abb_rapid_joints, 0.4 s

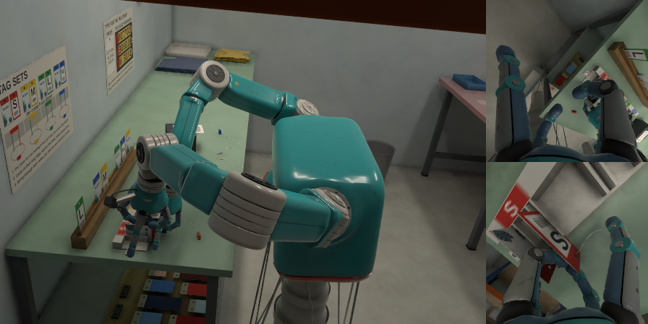R joints 121 18 -108 92 -73 56 90, 435 37 29, 17 0 -99, -99 0 -17, 0, tips 0 -6 110, 76 0 121, 0 6 111, -76 0 122. L joints 126 80 -105 120 -67 65 56, 435 236 186, 20 -18 -96, 98 -1 21, 24, tips 0 19 112, 90 0 114, 0 -18 111, -92 0 112. Torso joints 308. Base. Camera 224 1045 788, 0 -89 -46, -100 -4 8
T_ROB_R: MoveAbsJ [121.1,18.3,-107.8,91.6,-73.0,56.0,89.6], vmax, fine, tool0;
T_ROB_R: g_MoveTo 0.0;
T_ROB_R: Set_thumb [0.0,-6.0,110.2];
T_ROB_R: Set_index [75.5,0.0,121.3];
T_ROB_R: Set_middle [0.0,6.1,110.9];
T_ROB_R: Set_ring [-75.9,0.0,121.8];
T_ROB_L: MoveAbsJ [126.4,80.2,-104.7,119.7,-66.8,65.3,56.4], vmax, fine, tool0;
T_ROB_L: g_MoveTo 24.1;
T_ROB_L: Set_thumb [0.0,19.1,111.5];
T_ROB_L: Set_index [90.0,0.0,113.8];
T_ROB_L: Set_middle [0.0,-18.4,111.4];
T_ROB_L: Set_ring [-92.2,0.0,112.0];
Set_torso [308.2];
Set_base [0.0,0.0,0.0];

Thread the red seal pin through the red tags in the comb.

T_ROB_R: MoveAbsJ [121.2,18.2,-107.1,92.3,-71.6,56.7,91.1], vmax, fine, tool0;
T_ROB_R: Set_thumb [0.0,-0.6,106.2];
T_ROB_R: Set_index [75.2,0.0,121.4];
T_ROB_R: Set_middle [0.0,-2.0,104.9];
T_ROB_R: Set_ring [-76.2,0.0,121.7];
T_ROB_L: MoveAbsJ [126.3,80.2,-104.6,119.7,-66.7,65.4,56.4], vmax, fine, tool0;
T_ROB_L: g_MoveTo 23.9;
T_ROB_L: Set_index [93.6,0.0,110.4];
T_ROB_L: Set_middle [0.0,-18.0,111.4];
T_ROB_L: Set_ring [-95.0,0.0,109.5];
Set_base [0.2,0.0,0.0];
